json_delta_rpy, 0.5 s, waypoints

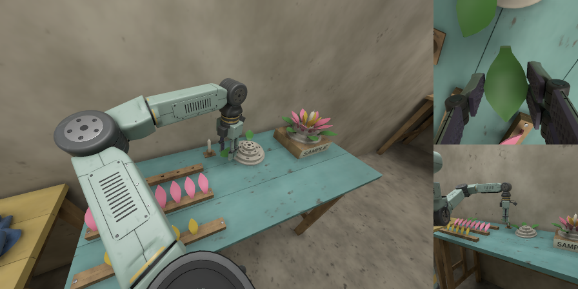R 649 -166 935, -2 3 -100, -85 -53 0, 44. Base. Camera 238 -20 1348, 74 -18 -65, -24 -97 0

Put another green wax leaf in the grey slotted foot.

{"arm": {"position": {"x": -9.5, "y": -97.4, "z": -10.9}, "rotation": {"roll": 0.2, "pitch": 0.1, "yaw": 32.3}, "grip": 0.35}, "base": {"forward": 0.1, "left": 0.0, "turn_left": 0.0}}
